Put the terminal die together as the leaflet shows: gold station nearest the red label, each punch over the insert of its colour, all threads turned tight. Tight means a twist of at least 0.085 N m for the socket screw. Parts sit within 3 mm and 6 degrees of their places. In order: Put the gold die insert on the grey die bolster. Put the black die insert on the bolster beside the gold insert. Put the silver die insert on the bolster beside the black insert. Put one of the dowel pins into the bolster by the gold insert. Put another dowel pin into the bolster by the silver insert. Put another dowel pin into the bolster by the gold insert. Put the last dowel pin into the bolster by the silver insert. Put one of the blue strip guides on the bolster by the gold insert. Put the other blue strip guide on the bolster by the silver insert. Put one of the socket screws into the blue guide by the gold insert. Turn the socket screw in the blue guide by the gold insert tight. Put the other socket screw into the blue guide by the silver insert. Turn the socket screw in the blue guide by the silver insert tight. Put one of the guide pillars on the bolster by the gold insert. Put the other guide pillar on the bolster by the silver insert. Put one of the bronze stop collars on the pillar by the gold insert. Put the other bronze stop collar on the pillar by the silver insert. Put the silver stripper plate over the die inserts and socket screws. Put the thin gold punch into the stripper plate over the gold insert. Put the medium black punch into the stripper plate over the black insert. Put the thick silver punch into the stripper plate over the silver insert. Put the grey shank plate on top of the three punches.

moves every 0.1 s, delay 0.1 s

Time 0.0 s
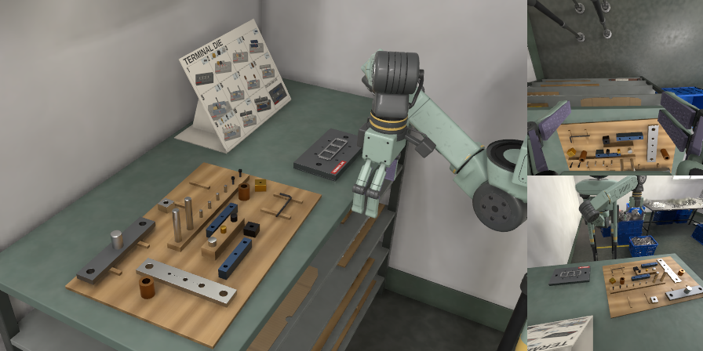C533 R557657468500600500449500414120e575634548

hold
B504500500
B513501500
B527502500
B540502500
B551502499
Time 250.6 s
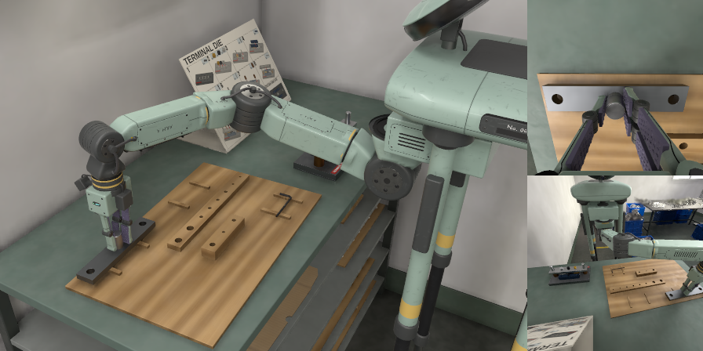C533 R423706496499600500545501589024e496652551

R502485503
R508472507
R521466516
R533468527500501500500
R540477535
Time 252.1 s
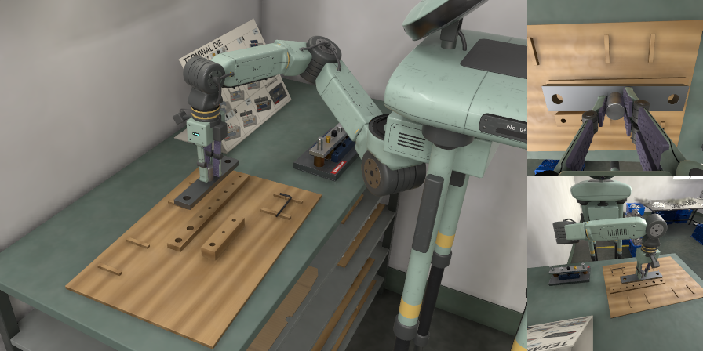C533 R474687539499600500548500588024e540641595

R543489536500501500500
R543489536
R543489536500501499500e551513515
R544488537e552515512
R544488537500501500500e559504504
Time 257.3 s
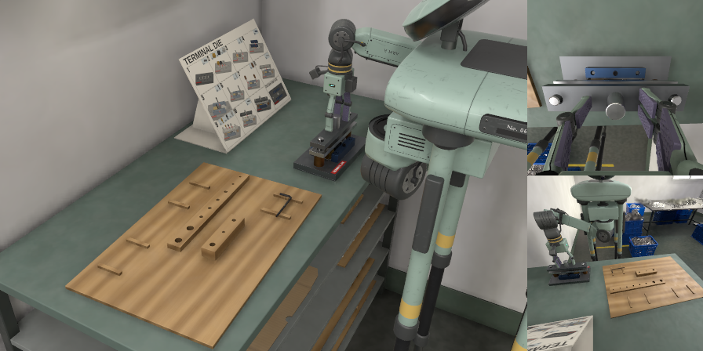C533 R556690607500600499553500585070e640650582

R501471498
R504460491
R508458481
R515468467
R520480456
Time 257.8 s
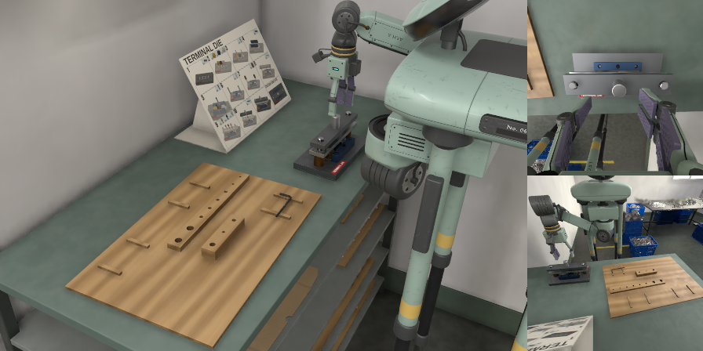C533 R557675603500600500553500585070e639643579

R522489451
R521492454e516513487
R517494463e510520499
R512497474e506515501
R506499486
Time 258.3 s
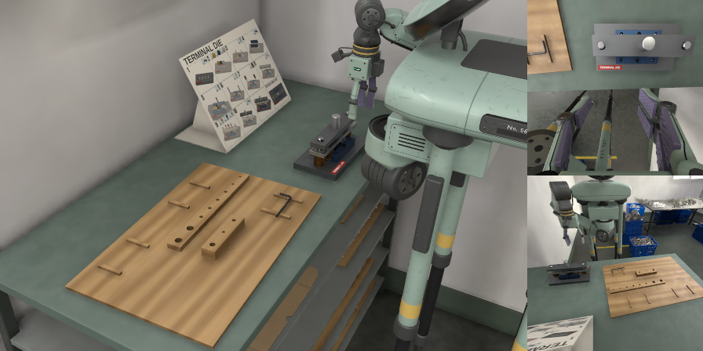C533 R567667581500600501553500585070e648646570

hold
hold
hold
hold
hold
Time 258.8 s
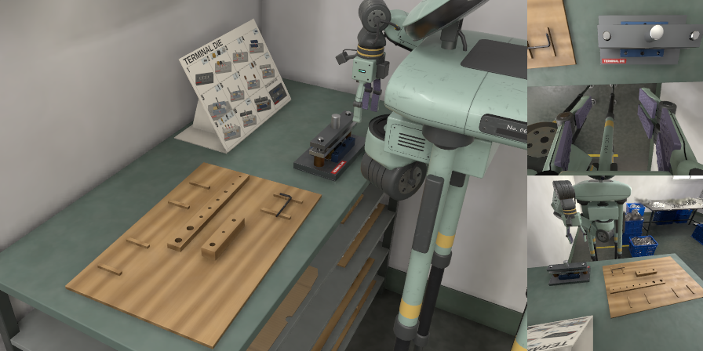C533 R569667577500600499553500585070e649647569

hold
hold
hold
hold
hold
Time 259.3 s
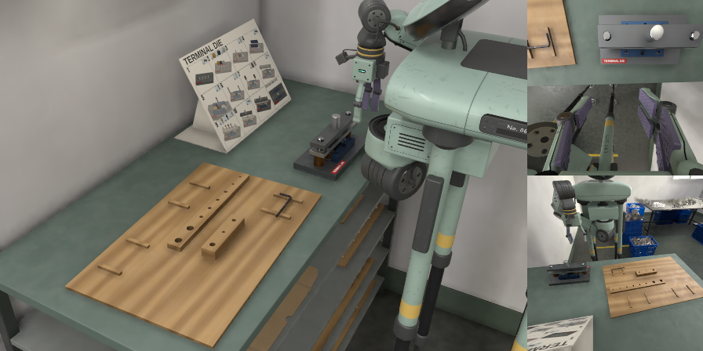C533 R569667577500600499553500585070e649647569

hold
hold
hold
hold
hold
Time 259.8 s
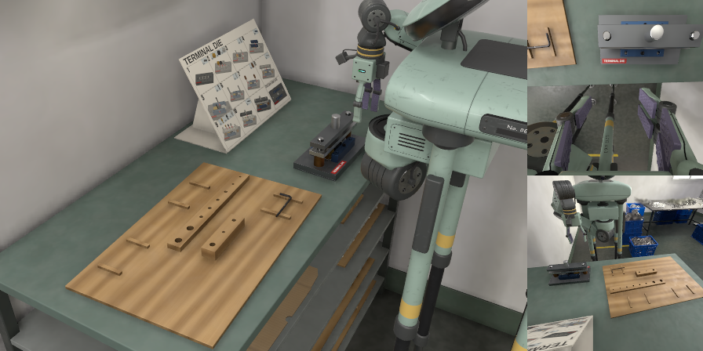C533 R569667577500600499553500585070e649647569

done
